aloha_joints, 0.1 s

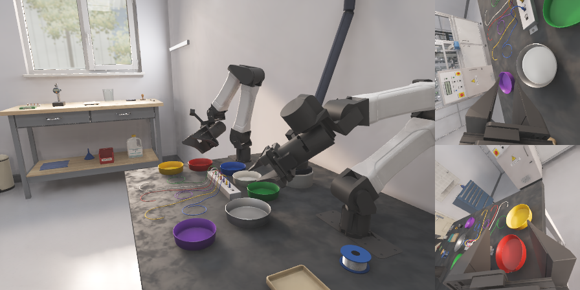R joints -62 -13 157 45 18 111, 288 -354 112, 82 49 -31, 32 -82 -48, 75. L joints 9 -53 152 33 69 71, 254 166 131, 63 -47 -62, -48 39 -79, 30. Camera 568 732 372, -34 -91 -25, -93 36 -2
[0.164, -0.928, 2.649, 0.573, 1.198, 1.235, 0.40, -1.077, -0.235, 2.737, 0.787, 0.316, 1.939, 1.00]

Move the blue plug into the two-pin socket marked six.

[0.538, -0.787, 2.548, 0.602, 1.516, 1.296, 0.28, -1.077, -0.235, 2.737, 0.787, 0.316, 1.939, 1.00]
